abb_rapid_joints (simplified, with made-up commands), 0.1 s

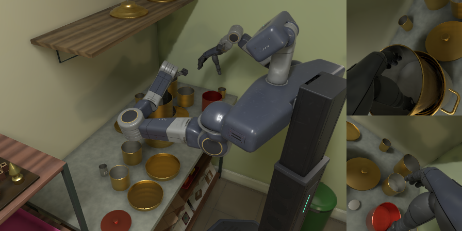R joints 54 80 -55 95 69 -89 17, 539 -262 285, 0 0 -100, 97 24 0, 96, tips 15 -12 123, 21 106 124, 4 106 125, -13 107 122, -28 104 102. L joints 24 86 -76 88 61 -87 52, 547 59 206, -13 4 -99, -98 14 14, 96, tips 11 -5 127, 23 -119 118, 4 -119 125, -14 -117 118, -28 -81 110. Torso joints 524. Base. Camera -352 776 970, 61 -54 -58, -67 -74 -1
T_ROB_R: MoveAbsJ [54.3,80.1,-55.5,94.7,69.0,-89.4,16.7], v10, fine, tool0;
T_ROB_R: g_MoveTo 96.0;
T_ROB_R: Set_thumb [15.0,-12.0,123.1];
T_ROB_R: Set_index [21.1,105.7,124.2];
T_ROB_R: Set_middle [4.0,106.3,125.3];
T_ROB_R: Set_ring [-12.5,106.7,121.6];
T_ROB_R: Set_little [-28.1,104.4,102.2];
T_ROB_L: MoveAbsJ [23.9,85.6,-75.9,87.7,60.7,-87.1,51.6], v10, fine, tool0;
T_ROB_L: g_MoveTo 96.0;
T_ROB_L: Set_thumb [11.1,-4.8,126.6];
T_ROB_L: Set_index [23.0,-118.6,117.7];
T_ROB_L: Set_middle [3.7,-119.0,124.5];
T_ROB_L: Set_ring [-14.0,-116.6,117.6];
T_ROB_L: Set_little [-27.8,-81.2,109.6];
Set_torso [523.7];
Set_base [0.0,0.0,0.0];

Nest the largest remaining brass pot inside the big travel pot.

T_ROB_R: MoveAbsJ [54.4,80.1,-55.5,94.7,69.0,-89.4,16.7], v10, fine, tool0;
T_ROB_R: Set_thumb [14.9,-12.0,123.1];
T_ROB_L: MoveAbsJ [23.9,85.2,-76.2,87.9,60.2,-86.9,51.8], v20, fine, tool0;
T_ROB_L: Set_thumb [16.2,35.4,109.3];
T_ROB_L: Set_index [24.7,-129.1,110.7];
T_ROB_L: Set_middle [4.2,-131.0,118.5];
T_ROB_L: Set_ring [-18.5,-128.7,110.6];
T_ROB_L: Set_little [-27.9,-81.2,109.6];
